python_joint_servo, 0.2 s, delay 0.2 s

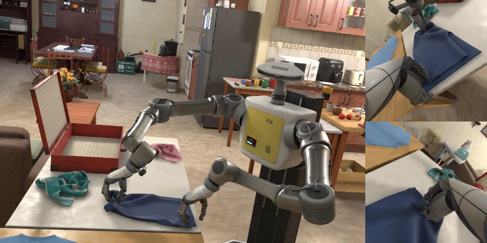R joints 78 38 -79 69 -127 72 -96, 765 -155 16, -1 1 -100, 87 -49 -1, 4, tips 18 45 131, 25 66 134, 6 66 134, -11 64 132. L joints 58 53 -73 128 42 -70 62, 550 99 23, -11 5 -99, -87 48 12, 38, tips 14 -23 134, 26 -77 135, 7 -78 135, -11 -79 132. Torso joints 630. Base. Camera 1338 996 762, -58 -76 -29, -81 57 11
right.servo_j([1.366, 0.671, -1.379, 1.203, -2.225, 1.265, -1.679])
right.gripper.move(0.004)
right.move_thumb(0.018, 0.045, 0.131)
right.move_index(0.025, 0.066, 0.134)
right.move_middle(0.006, 0.066, 0.134)
right.move_ring(-0.011, 0.064, 0.132)
left.servo_j([1.004, 0.927, -1.275, 2.237, 0.732, -1.224, 1.088])
left.gripper.move(0.038)
left.move_thumb(0.014, -0.023, 0.134)
left.move_index(0.026, -0.077, 0.135)
left.move_middle(0.007, -0.078, 0.135)
left.move_ring(-0.011, -0.079, 0.132)
torso.move(0.630)
base.move(0.000, 0.000, 0.000)

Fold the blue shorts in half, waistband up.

right.servo_j([1.366, 0.674, -1.380, 1.210, -2.223, 1.266, -1.679])
right.gripper.move(0.000)
right.move_thumb(0.018, 0.056, 0.127)
right.move_index(0.024, 0.055, 0.132)
right.move_middle(0.006, 0.060, 0.133)
right.move_ring(-0.011, 0.061, 0.132)
left.servo_j([1.005, 0.926, -1.275, 2.235, 0.735, -1.223, 1.087])
left.gripper.move(0.039)
left.move_index(0.025, -0.078, 0.135)
left.move_middle(0.007, -0.079, 0.135)
